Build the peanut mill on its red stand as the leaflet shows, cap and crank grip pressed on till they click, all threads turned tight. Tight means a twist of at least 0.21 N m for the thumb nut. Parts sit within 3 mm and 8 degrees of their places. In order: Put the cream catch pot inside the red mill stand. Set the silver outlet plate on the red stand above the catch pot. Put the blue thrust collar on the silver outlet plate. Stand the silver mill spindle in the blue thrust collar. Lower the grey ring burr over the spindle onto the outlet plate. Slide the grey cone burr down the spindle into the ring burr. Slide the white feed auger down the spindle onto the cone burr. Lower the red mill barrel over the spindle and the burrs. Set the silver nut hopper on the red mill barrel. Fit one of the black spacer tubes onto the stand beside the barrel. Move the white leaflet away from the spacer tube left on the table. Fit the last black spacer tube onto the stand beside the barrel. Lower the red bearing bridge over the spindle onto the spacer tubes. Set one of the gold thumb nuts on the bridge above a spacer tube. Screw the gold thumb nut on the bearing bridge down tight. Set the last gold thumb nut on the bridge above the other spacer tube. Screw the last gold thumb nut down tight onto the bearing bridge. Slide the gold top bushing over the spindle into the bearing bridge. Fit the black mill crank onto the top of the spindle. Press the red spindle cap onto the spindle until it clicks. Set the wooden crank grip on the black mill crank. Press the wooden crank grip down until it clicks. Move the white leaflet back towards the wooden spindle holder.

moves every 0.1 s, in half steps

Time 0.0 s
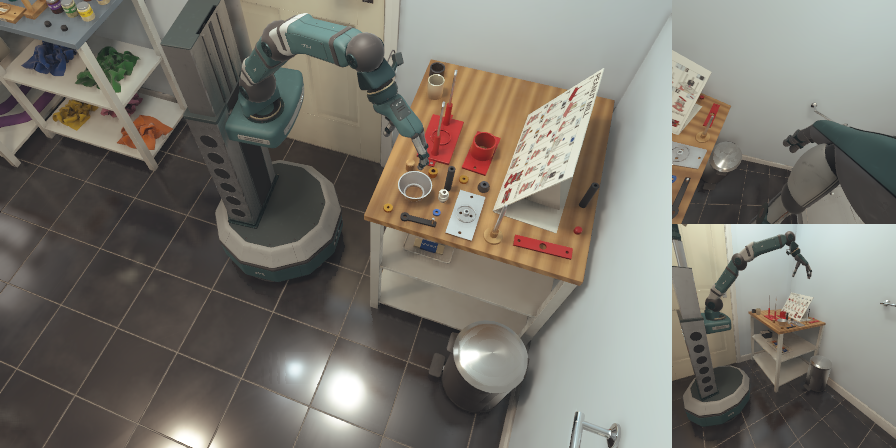C559 R528729437501600501563500423096t515488623i524605624m506606625e455718518

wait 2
Ri501500500
Ri502500500m501500500
Rm502500500
Rm502500500
hold
Ri501500500
hold
Rt500501500i500499500m500499500
R504504512500498500500t500511501i500492501m500488500
R510512534500494500500t500509501i500492501
R518520562500490500500t500508501i500493501m500490500
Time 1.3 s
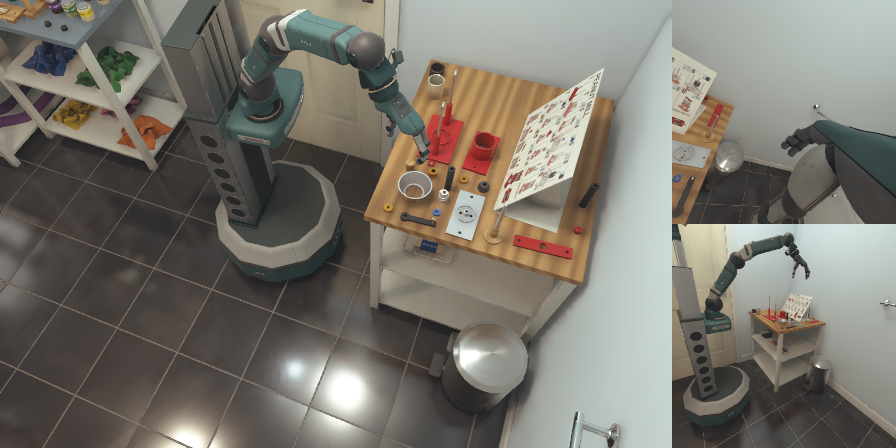C559 R529731442500600501565500424085t515497624i524598625m506596625e454716520

R524524583500486500500t500504500i500495500
R528530596500484500500t500505501i500498500
R530532602500482500500t500513501i500495501m500495500
R531534605500480500500t500501500i500499500m501500500
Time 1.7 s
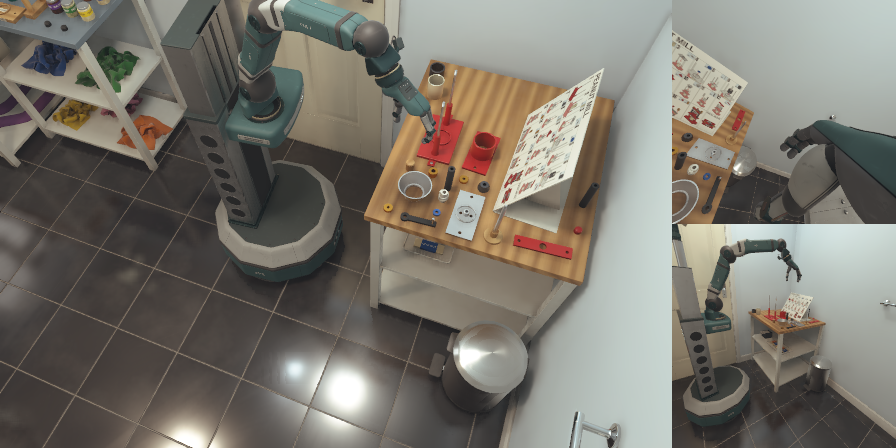C559 R534737461500600500574500433072t515506625i524593626m506591625e447709533

R531532605500480500500t500497499m500501500
R533534606500480500500
R533534606502480501500m500501500
R533534606502478501500t500499500
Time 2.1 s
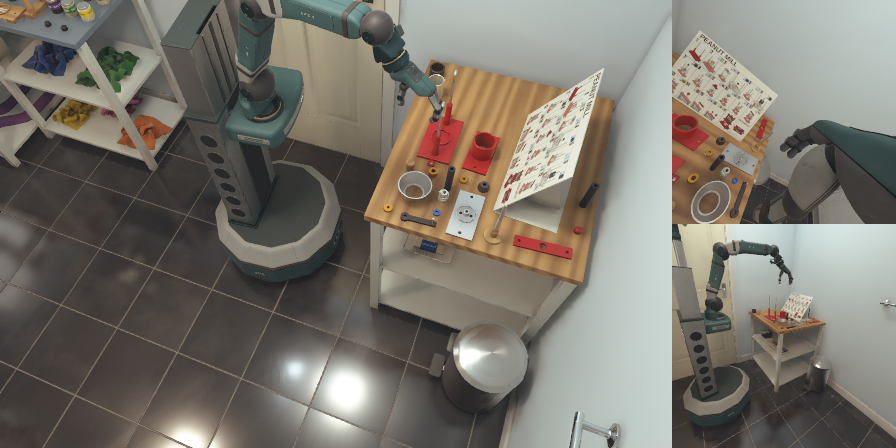C559 R540744482500600500583500444078t515500624i524593626m506593625e442706542

R533532606500478500500
R533532606500478500500
R534534608502478501500
R534534608502478501500
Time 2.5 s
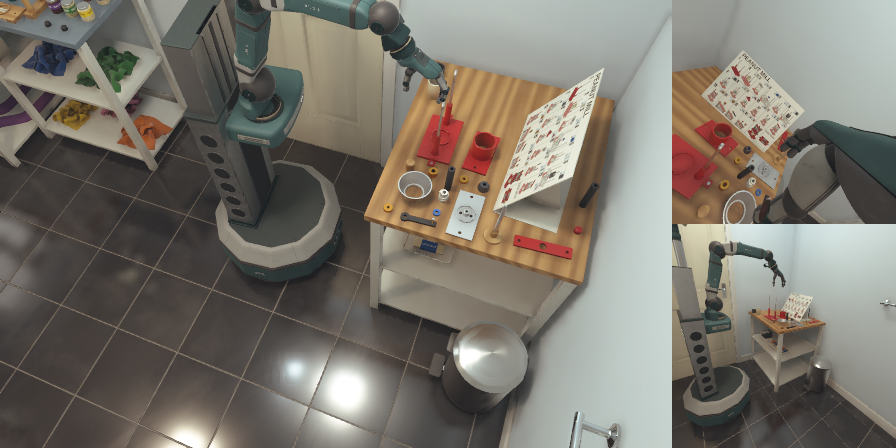C559 R547751502500600500591500458078t515500624i524593626m507593625e439705547

R533534609501478498500
R531532608501476498500
R533532609500476500500
R533534609502476501500
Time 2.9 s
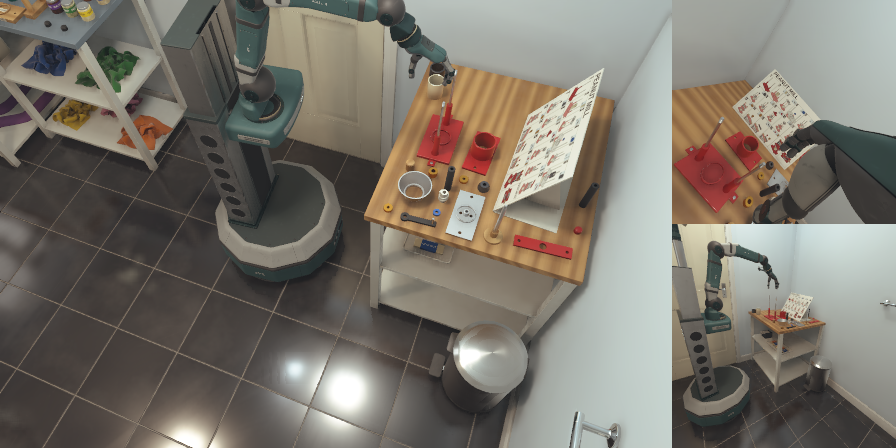C559 R553758523500600500597500474078t515500624i524593626m507593625e438705550

R533534609502478501500
R531534608501478498500
R531534608501478498500
R532534611501478498500
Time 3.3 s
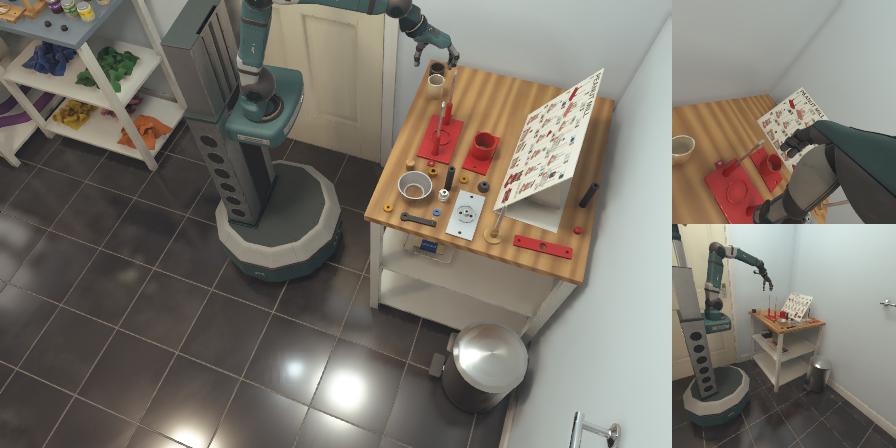C559 R559765544500600500599500490078t515500624i524593626m507593625e442705552

R532534611500478500500
R531534608500478500500
R531534608500478500500
R530538607501480498500
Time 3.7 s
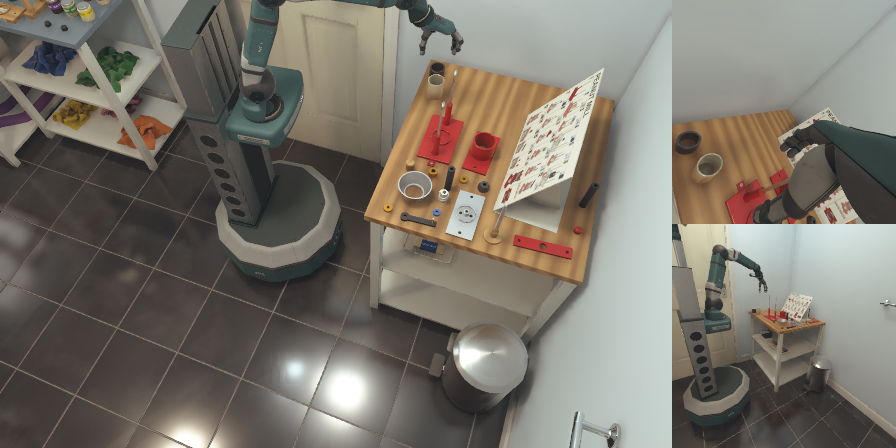C559 R565772565500600499600500506078t515500624i524593626m507593625e448707555

R528544603501482498500
R526558592501484498500
R522576579500486500500
R516592560502490501500
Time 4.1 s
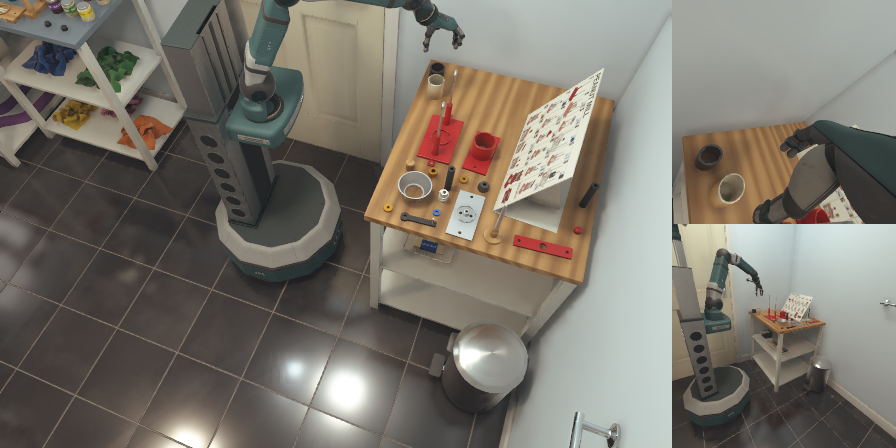C559 R570786582500600499599501517078t515500624i524593626m507593625e457710559

R511602540
R505606521501498498500
R500604510
R499590504
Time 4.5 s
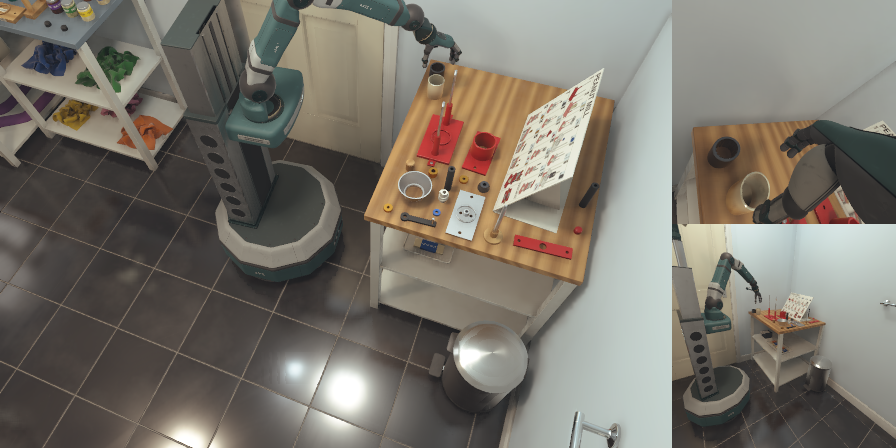C559 R571807586500600500598500519078t515500624i524593626m507593625e465714562

R500572500
R500548500
R498526499
R498512499
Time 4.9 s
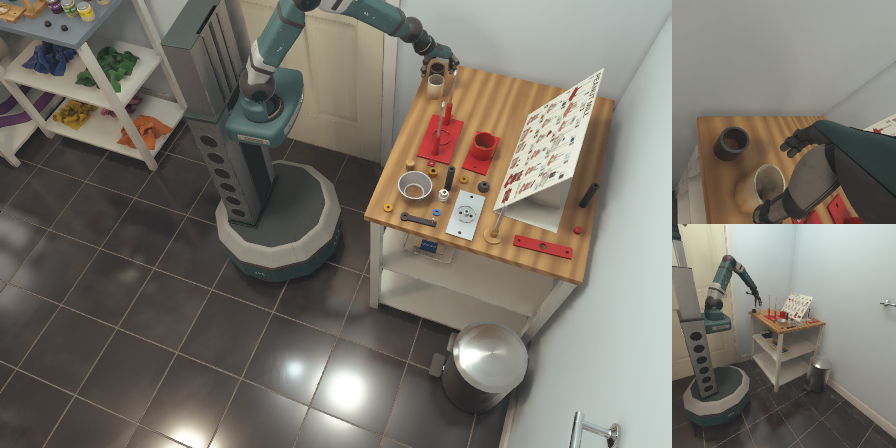C559 R571816586500600500598500519078t515500624i524593626m507593625e470717563

R500508500
hold
R500502500
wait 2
R501502498
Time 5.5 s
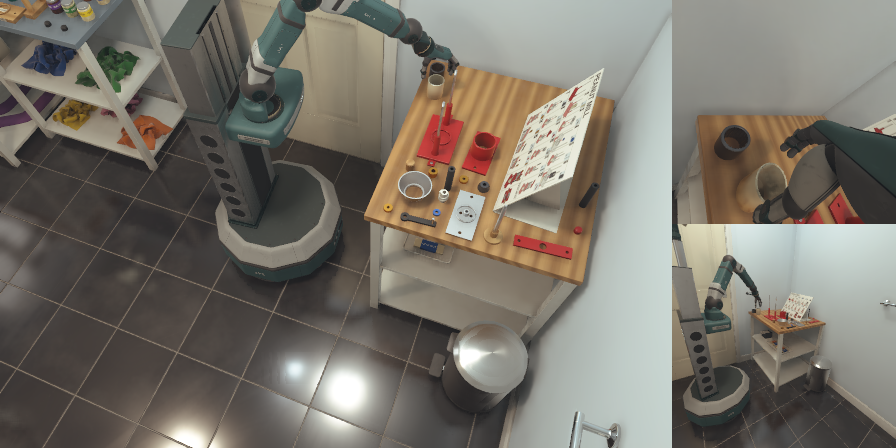C559 R571817586500600500598500519078t515500624i524593626m507593625e470717563

R500516493
R499532487500502500500
R500540490
R501540496
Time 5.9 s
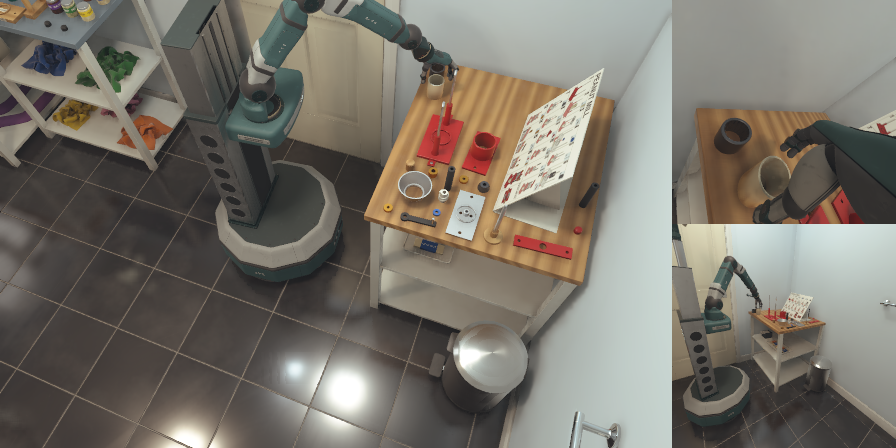C559 R571822585500600500598500518078t515500624i524593626m507593625e472719563

R501526498
hold
R498500499
Rt500505500i500496500m500495500
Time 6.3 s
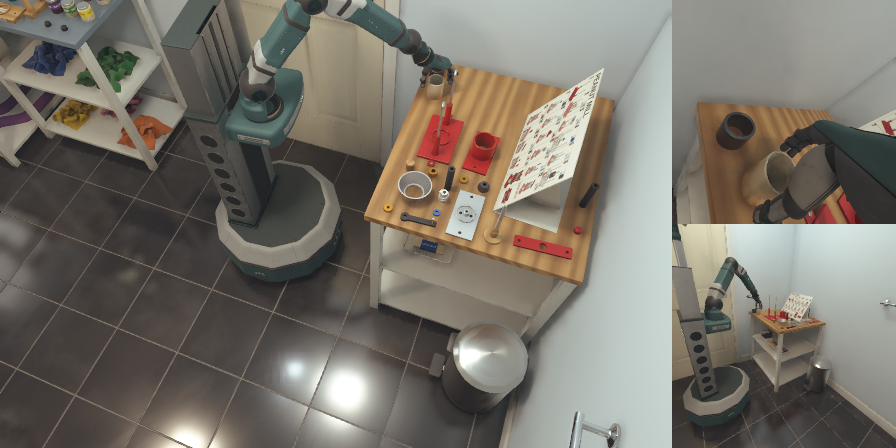C559 R571825584500600500598500518078t515500624i524593626m507593625e474720563

hold
Rt500505500i500496500m500495500
Rt500505500i500496500m500495500
Rt500505500i500496500m500495500
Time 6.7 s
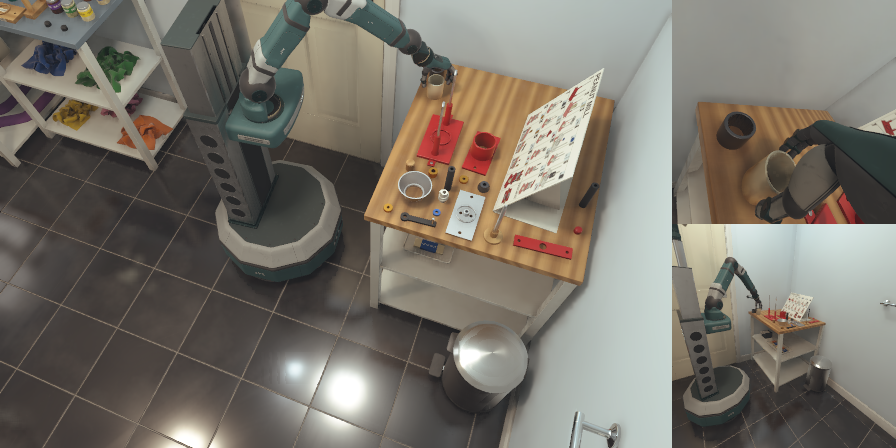C559 R571825584500600500598500518067t515506624i524588626m506587625e474720563

Rt500505500i500496500m500495500
Rt500504500i500495500m500495500
Rt500504500i500495500m500495500
Rt500504500i500495500m500495500
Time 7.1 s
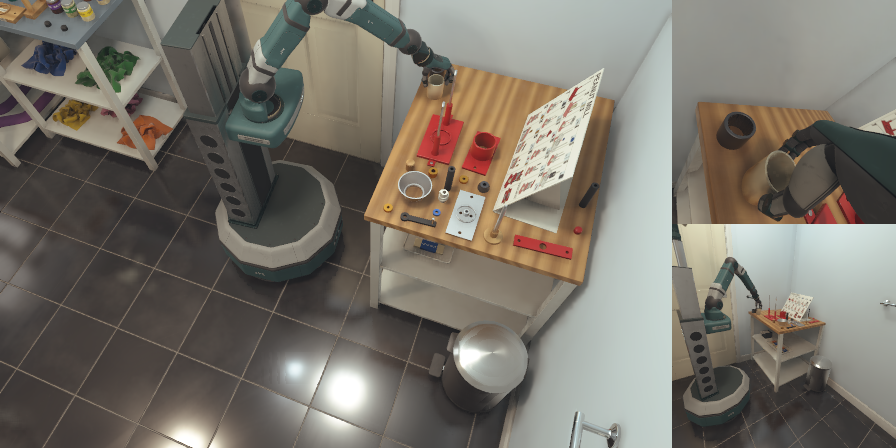C559 R571825584500600500598500518056t515511624i524583625m506581626e474720563

Rt500504500i500495500m500495500
Rt500499500i500495500m500499500
Ri500495500
Rt500504500i500499500m500498499
Rt500511500i500498500m500495499
Rt501515498i500497499m500494498
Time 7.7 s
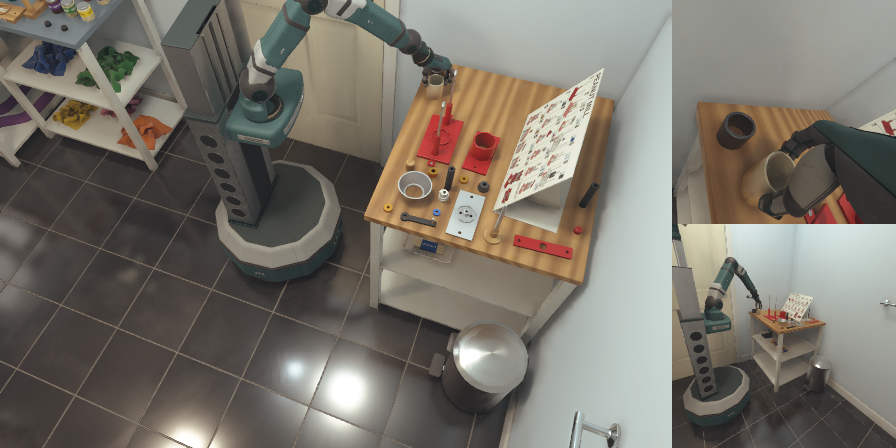C559 R571825584500600500598500518050t515513625i524578626m506578625e474720563

Rt501513499i500496499m500494499
Rt501513498i499494499m500493499
Rm500492499
hold
R500496500
R495482497
R487464491500502500500
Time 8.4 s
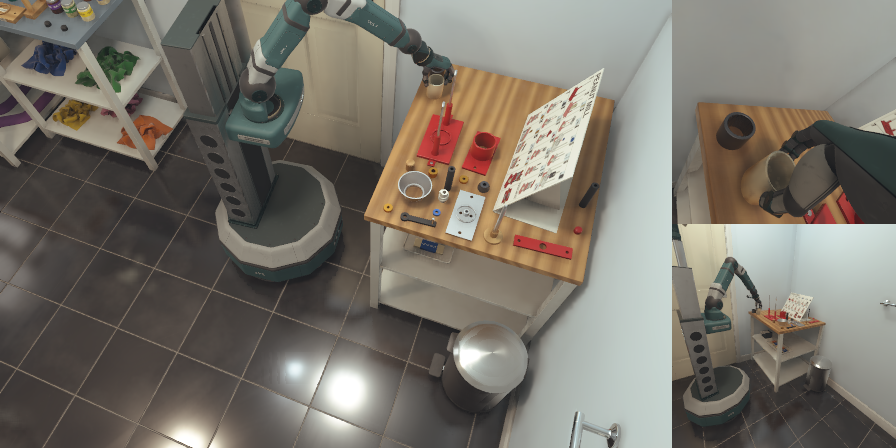C559 R571824584500600500598500518049t516514624i524578625m507578626e473719563

R462462473500504500500
R438470456500506500500
R422482445500508500500
R417488441500510500500
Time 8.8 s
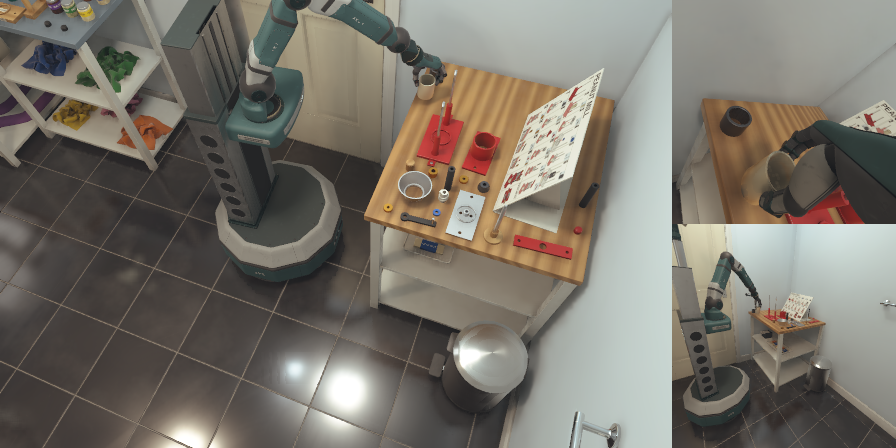C559 R560818577501600500599499514049t516514624i524578625m507578626e462712559

R417492437500512503500
R425494430500514503500
R447492416499518502500
R474492405499520502500
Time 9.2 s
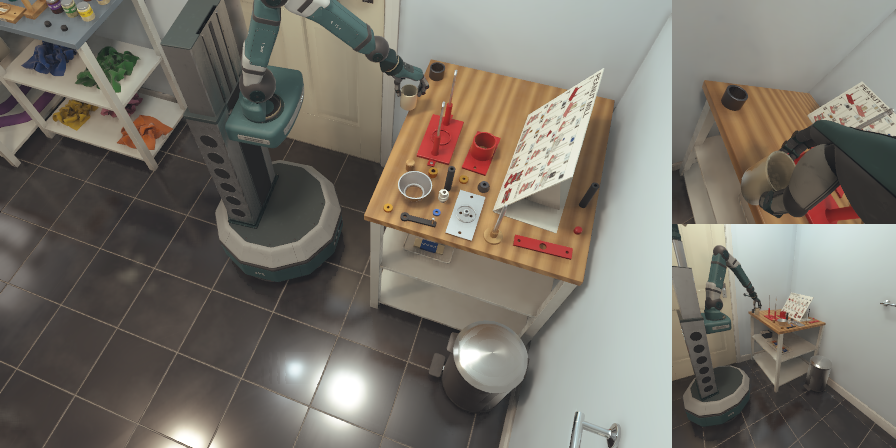C559 R545816563500600500600500504049t516514624i524578625m507578626e449707555

R515492406499520502500
R550494413499520502500
R573494422500516500500
R582494429500512500500
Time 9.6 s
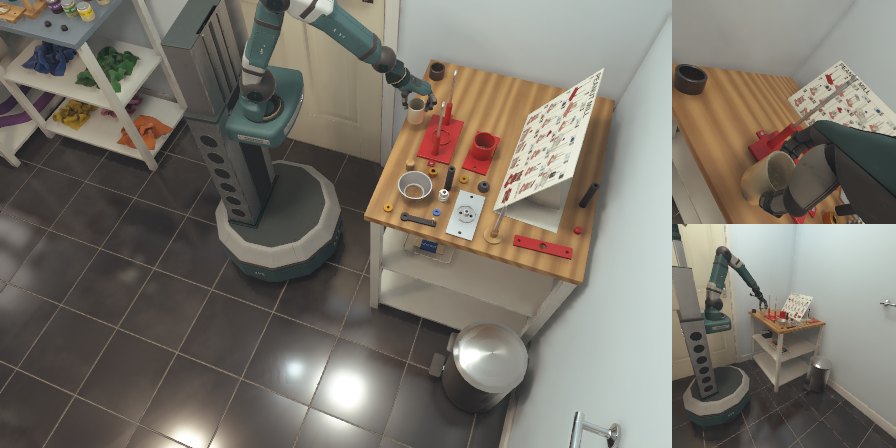C559 R553815547500600501600500490049t516514624i524578625m507578626e454709552

R583496434498510499500
R579500441498508499500
R561504452498508499500
R544508465
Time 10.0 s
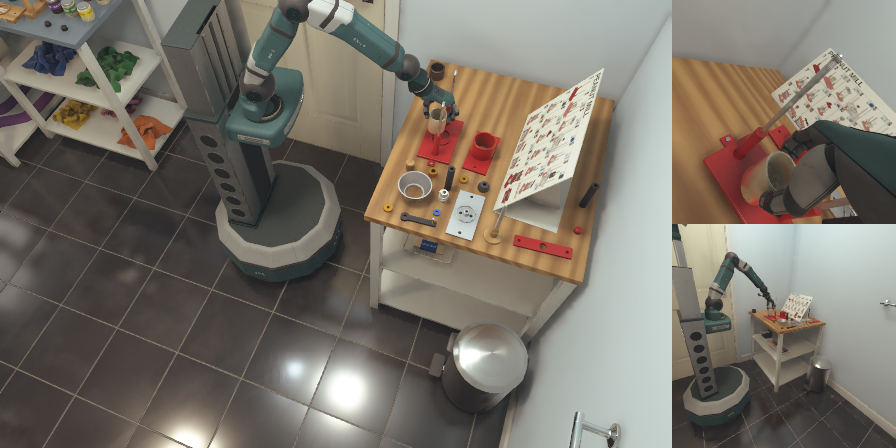C559 R568815535499600500599501484049t516514624i524578625m507578626e466714548

R524510480
R509510491
R501508498
R498506499
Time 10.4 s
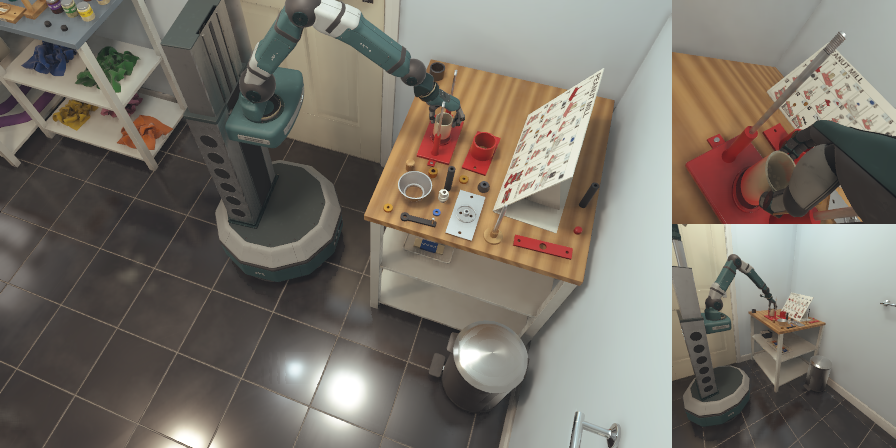C559 R571817533500600500599500483049t516514624i524578625m507578626e469716547

R500504500
hold
hold
Rt499513499
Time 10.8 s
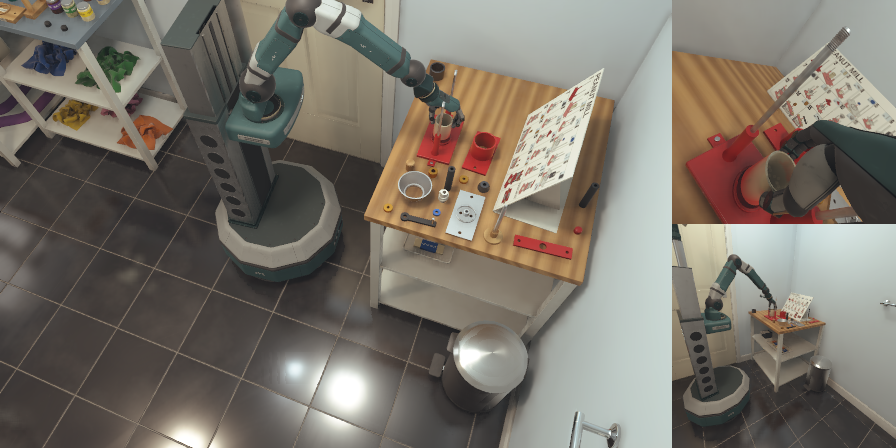C559 R571818533500600500599500483049t516514624i524578625m507578626e469717547

R500500500
R500510500499498502500
R502520501498496503500
R502524501
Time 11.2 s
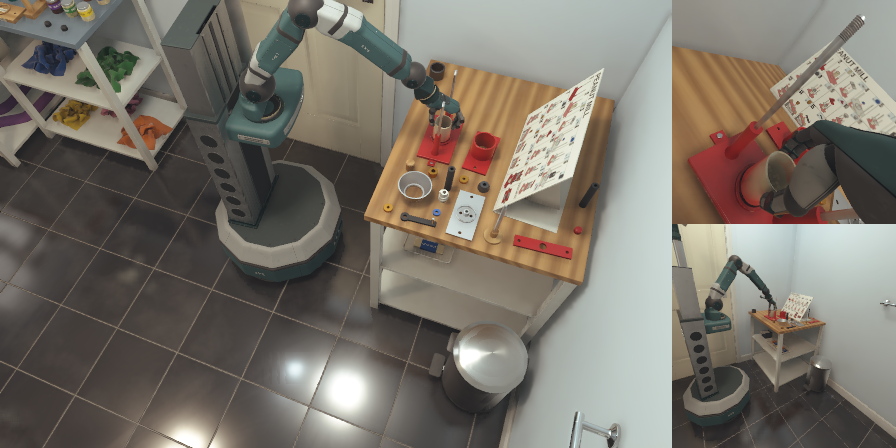C559 R571821533498600499599501485049t515513625i524578625m507578626e471717546

R502520501
hold
R500504500
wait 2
Rt501510499i500496500m500495499
Rt500503500i500499500m500498500
Rt500499500i500501500m500501500
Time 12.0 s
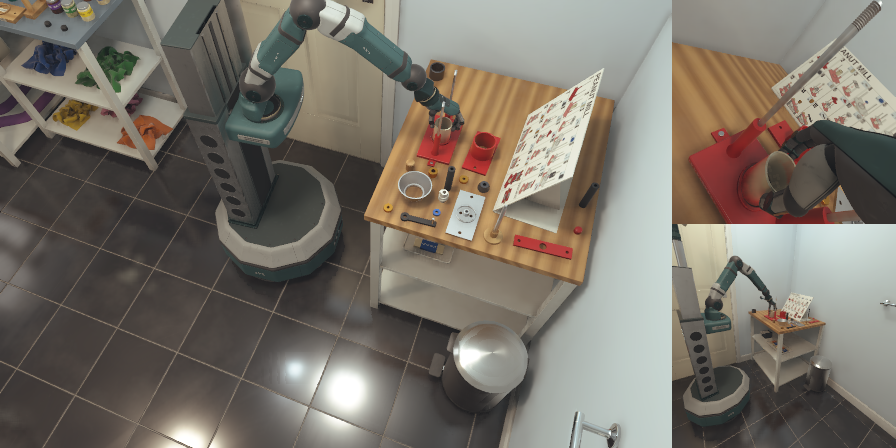C559 R571822533499600499599501485051t515512625i524578625m507578626e472718546

Rt500497500i500503500m500503500
Rt500495500i500505500m500505500
Rt500491500i500510500m500511500
Rt500494500m500509500
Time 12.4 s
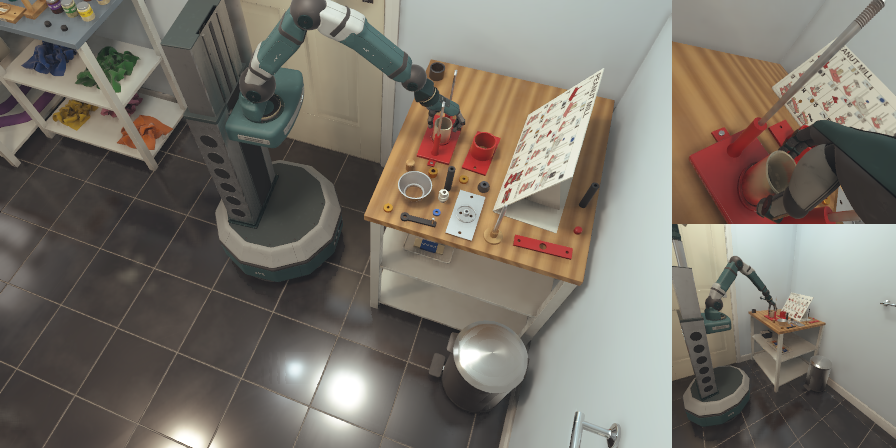C559 R571823533499600499599501485066t515506625i524586625m507586626e472719546

Rt500497500i500505500
R500496500m500501500
R500482500
R500464500
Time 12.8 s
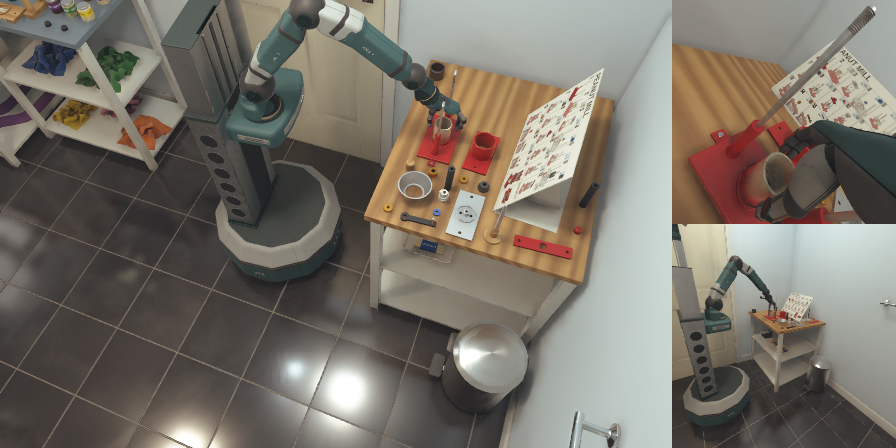C559 R571820533499600499599501485070t515504625i524589625m507589626e472718546

R498456499
R498460499
R500476500
R500490500500498500500
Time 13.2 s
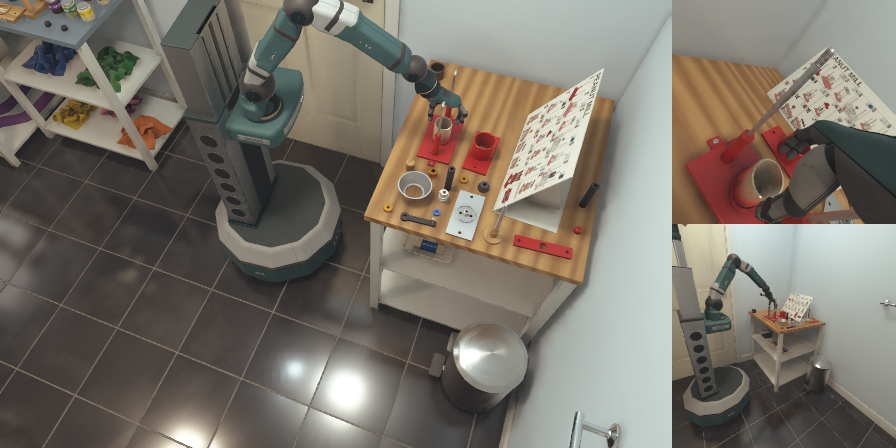C559 R571814533499600499599501485070t515504625i524589625m507589626e468716547

hold
hold
R500476500500500500500
R501450498
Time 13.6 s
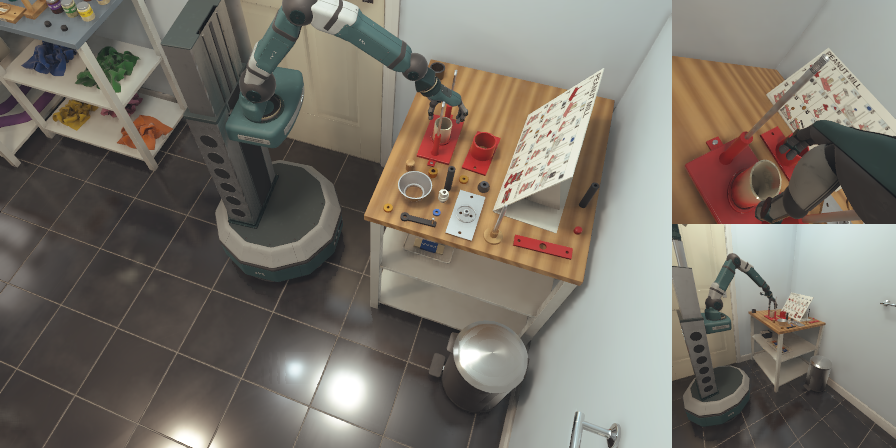C559 R571811533499600498599501486070t515504625i524589625m507589626e467715547

R501422498
R501408496
R501396491500502500500
R500392486501504498500t501505500i500494500m500494500
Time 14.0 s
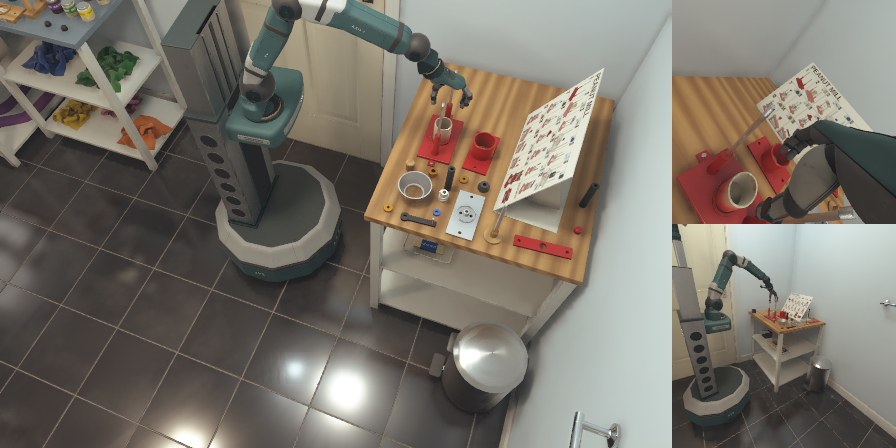C559 R571791531499600498599501485069t515504625i524588625m507589626e461712548

R499392480500504497500t501511500i500488500m500488500
R501396471500504497500i500488500m500488500
R502404455500508497500t500510500i500488500m500488500
R505418437499512494500t500510500i500488500m500487500
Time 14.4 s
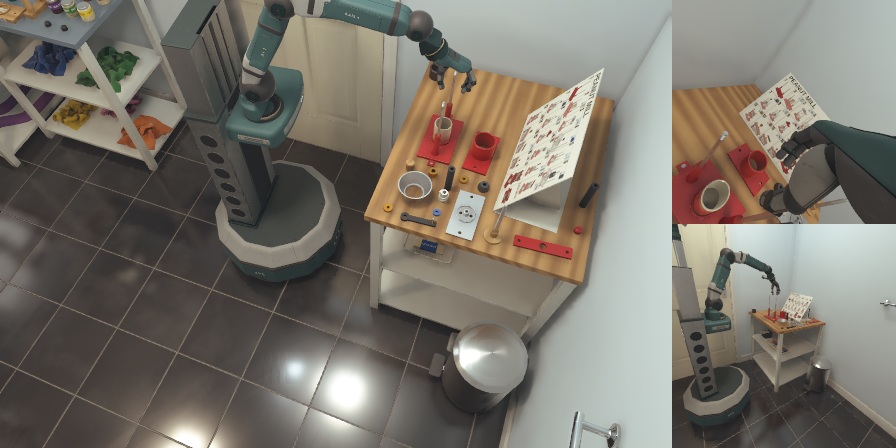C559 R572771524501600498598498480043t516516625i524574626m507574626e456710547

R506454416499516492500t499510500i500488500m500487500
R506490401497518490500t500510500i500494500m500494500
R505518393497518490500t500511500i500494500m500495500
R505532393497518490500t500503499i500497499m500496499
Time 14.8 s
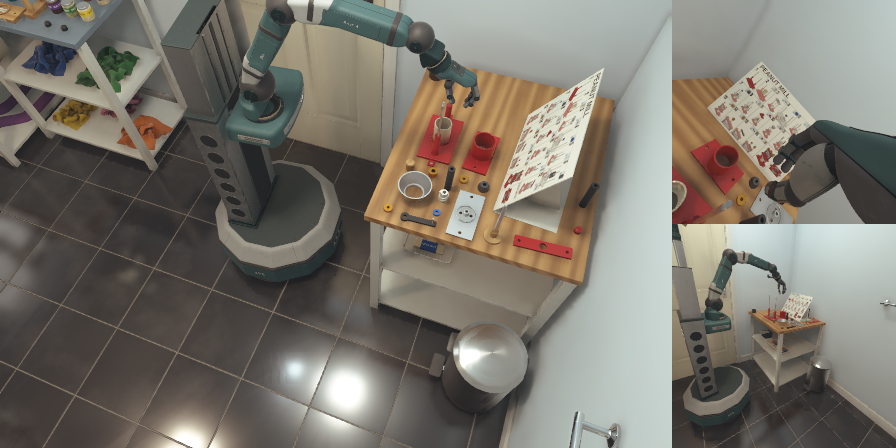C559 R573769505507600496594492468020t515528625i524564626m507564626e458711543

R504540395495518489500t500504500i500497500m500497500
R505546396495518489500t500503499i500498500m500498499
R503550399495516489500t500508498i499496499m500497498
R503554402495516489500t500502500i500499500m500501500
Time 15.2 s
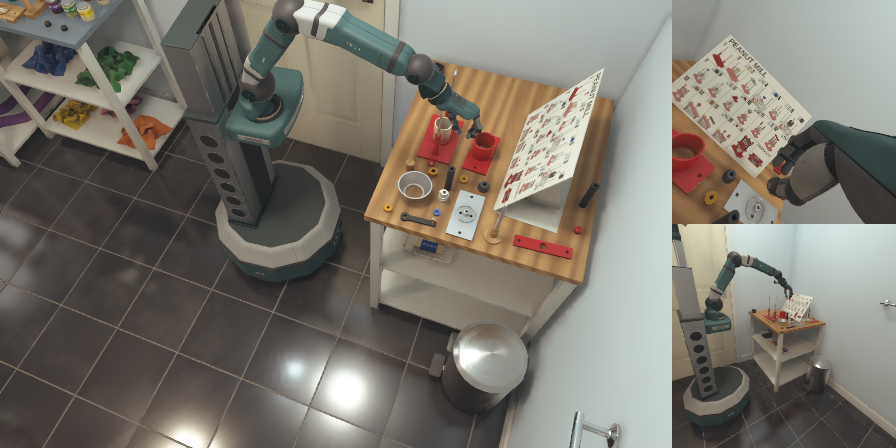C559 R575777487513599493590485459014t515532624i524561625m507561625e462714537

R502560404495514489500i500501500
R504562405495514489500m500502501
R503566409495512489500
R504568412494512488500
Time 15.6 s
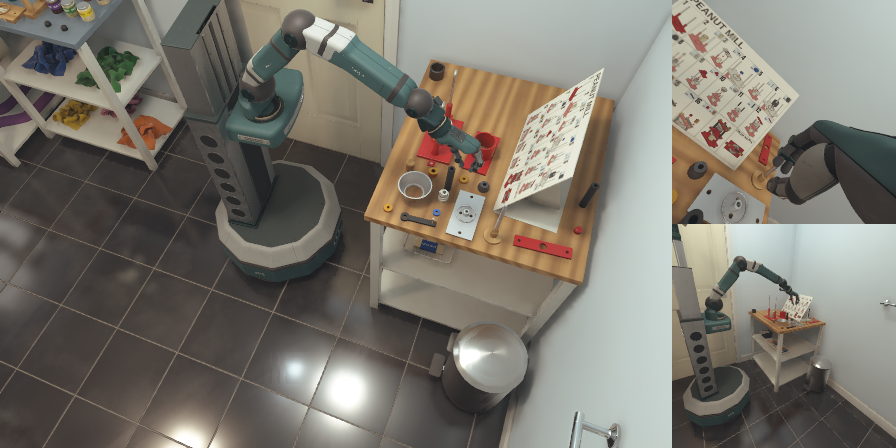C559 R576791466519597488583477450015t515532624i524562625m507562625e467719529

R502570414493512490500
R504570415494512491500
R503576419494510491500
R503582426494510491500
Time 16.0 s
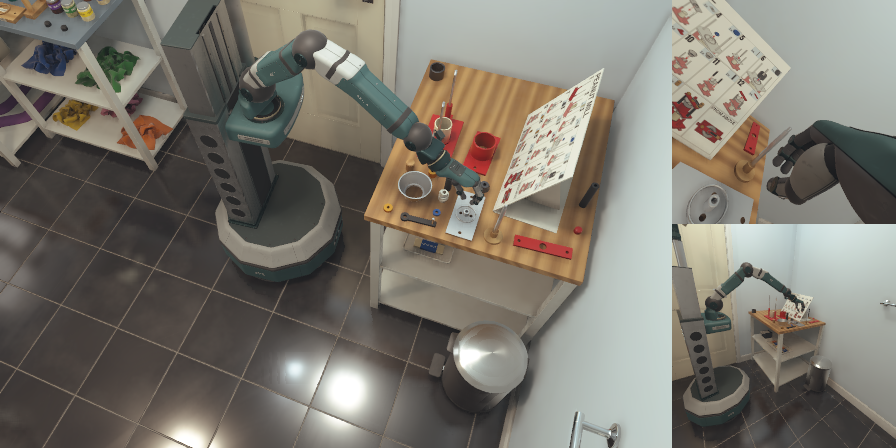C559 R577806449524595482577470444015t515532624i524562625m507562625e473728520

R503586441496508492500
R501588454496506495500
R501578471
R500558486497502498500
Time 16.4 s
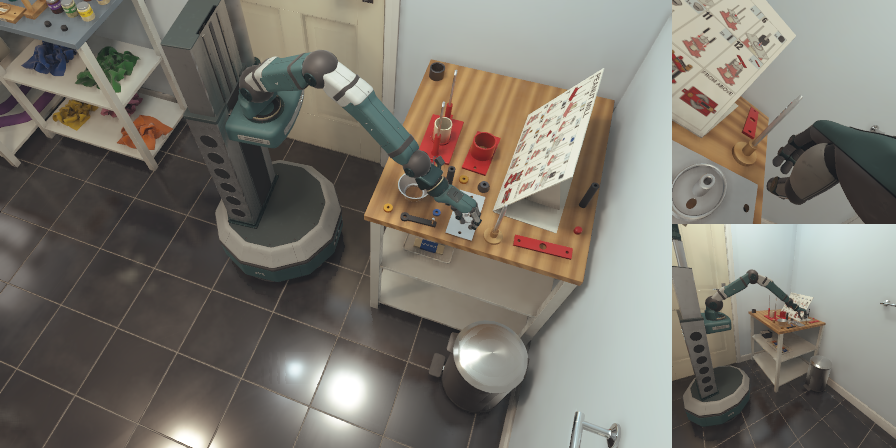C559 R578822440526594480575467442015t515532624i524562625m507562625e479738512

R499536494
R498520499
R500510500
R499506502
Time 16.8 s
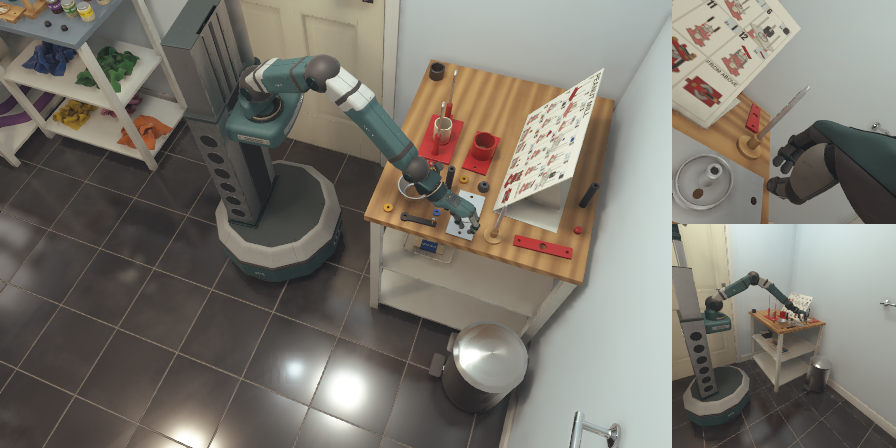C559 R578827440527594479574466442015t515532624i524562625m507562625e480741511

R500504500
hold
R500500500
hold
R500502500
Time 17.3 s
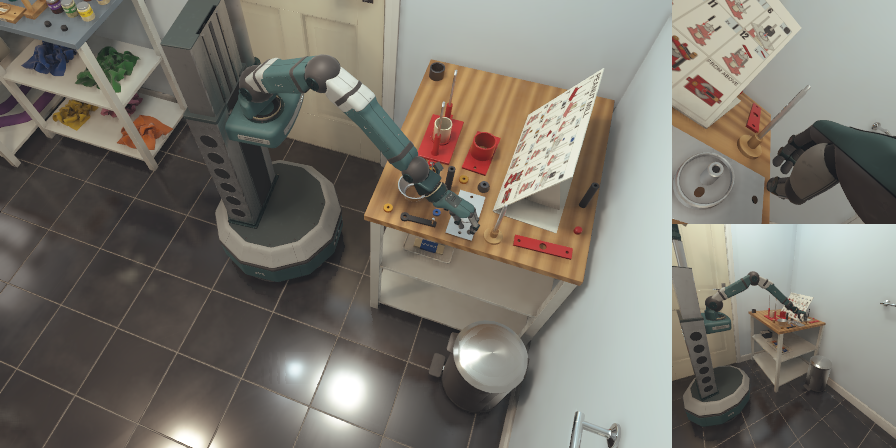C559 R577827440527594479574466442015t515532624i524562625m507562625e480741511

R500514500
R501528498
R501530498
R500526500
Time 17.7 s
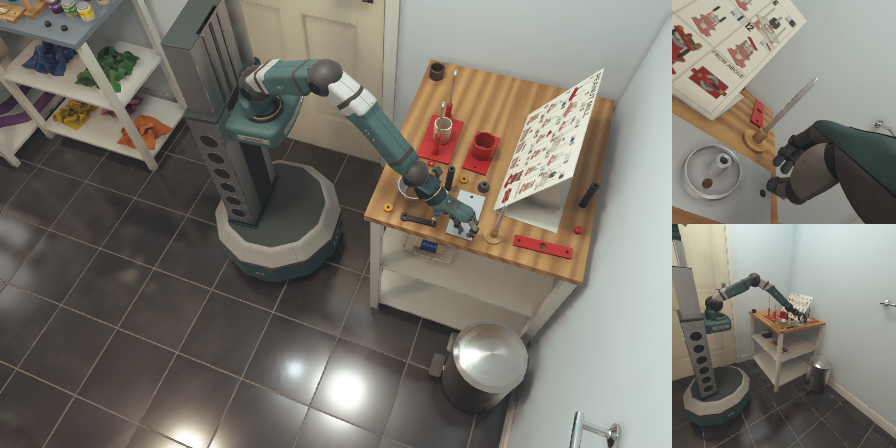C559 R578832440527594479574466442015t515532624i524562625m507562625e482743510

R500520500
R500514500
R500508500
hold
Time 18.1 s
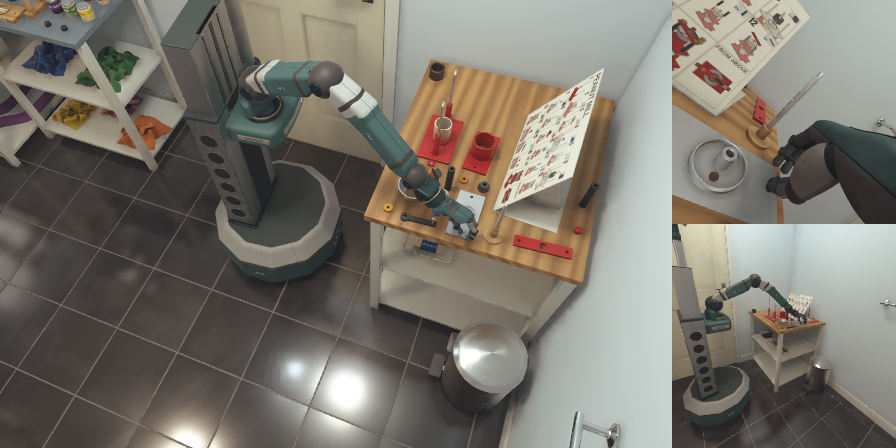C559 R577834440527594479574466442014t515533624i524562625m507562625e482745509

hold
hold
R490504503t500498500
R481504506
R471504509500502500500t499497501
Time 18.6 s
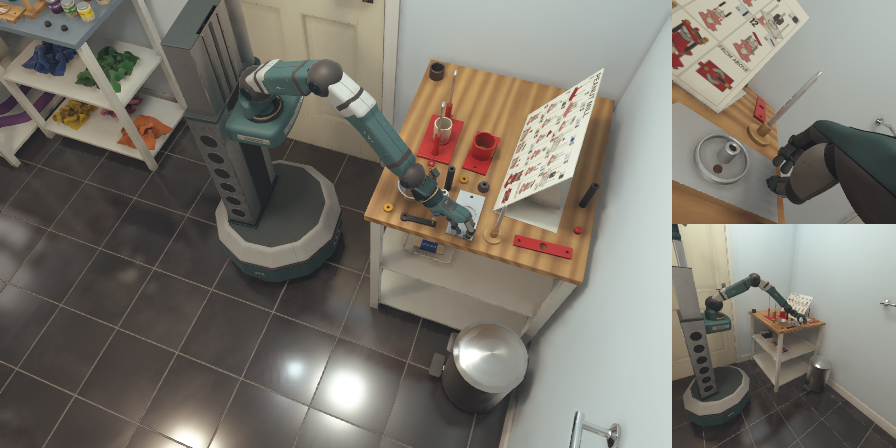C559 R575834441527594479574466442012t516534624i524562625m507562625e481744510

R469500510t499496501
R473490510t498495501
R481478506t498494501
R490466503t499497501
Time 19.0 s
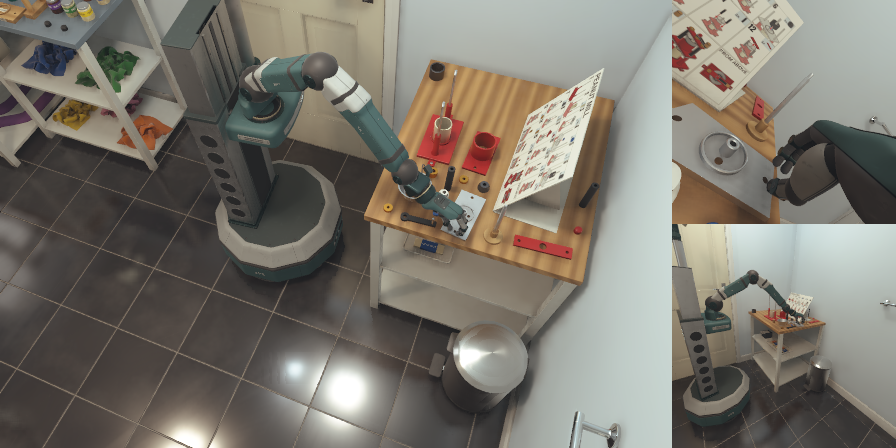C559 R570832442527594478573466441017t514530625i524562625m507562625e479739511

R497462500t500501500
R500470500t501502500
R501482498
R501490498
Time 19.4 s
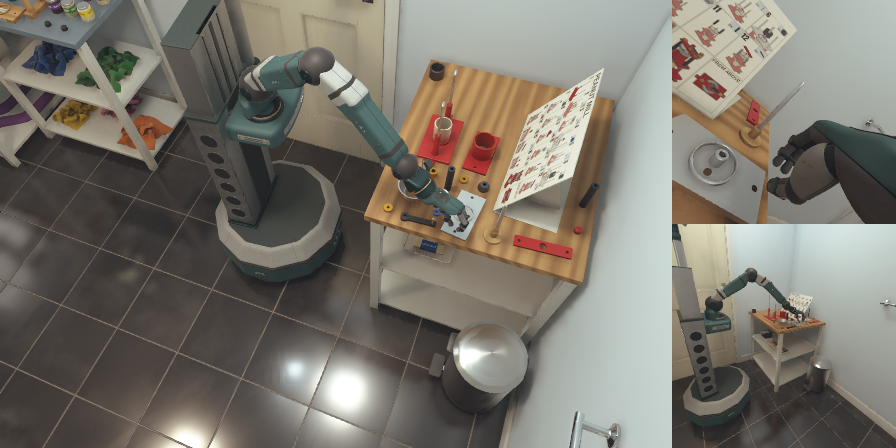C559 R570827442527594478573466441016t515531625i524562625m507562625e477736513

R500492500
hold
hold
hold
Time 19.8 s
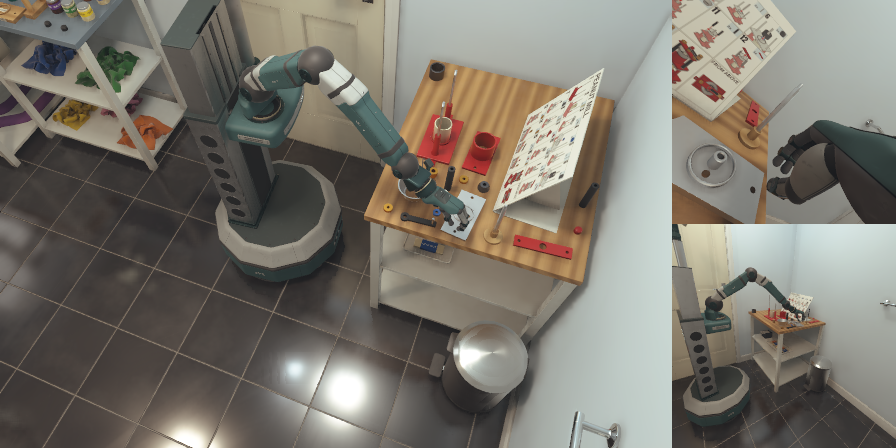C559 R570826442527594478573466441015t515532625i524562625m507562625e476735513

R507500510505498506500t500494500i500506500m500506500
R517498522511496513500t500488500i500513500m500512500
R527496534514494518500
R532496542517492522500i500507500
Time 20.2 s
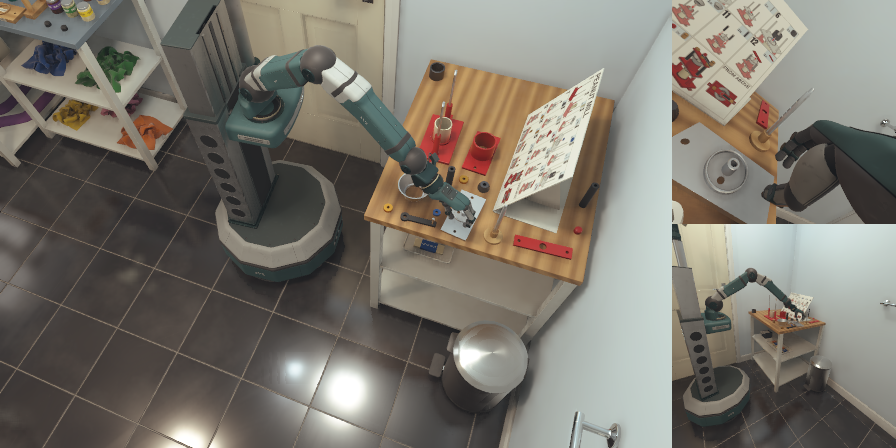C559 R574825448518597487578477442037t515521625i524573625m507573625e478736514

R534496546519490526500
R534496546517490524500
R528496540515492520500t500499500
R520498531511494515500
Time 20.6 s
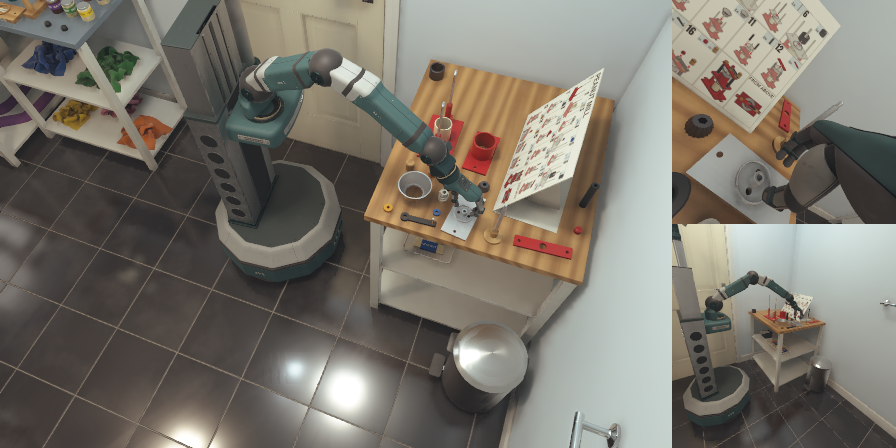C559 R579825457503600498583497445039t515520625i524574625m507574625e483740515

R510502517506498509500
R505508506
R503510502
R502506501500500500500
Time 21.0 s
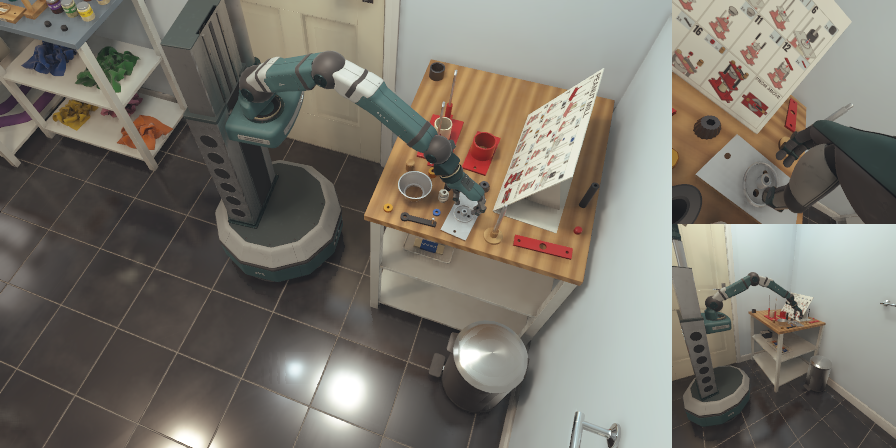C559 R580826458500600500584500445040t515519625i524574625m507574625e484742515

hold
R500500500
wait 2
R500516500
R500528500
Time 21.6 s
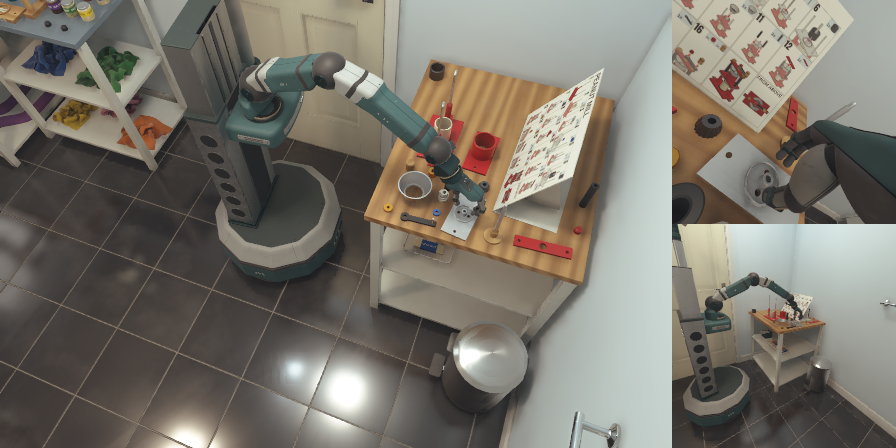C559 R580828458500600500584500445040t515519625i524574625m507574625e485743515

R500532500
R500526500
R500522500
R500518500
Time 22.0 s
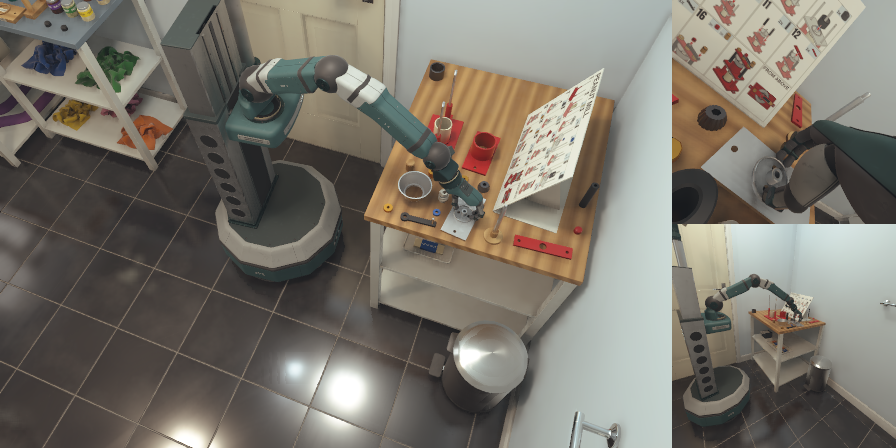C559 R580833458500600500584500445040t515519625i524574625m507574625e486745515

hold
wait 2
R500500500m500501500
R500494500t500501500i500495500m500496500
hold
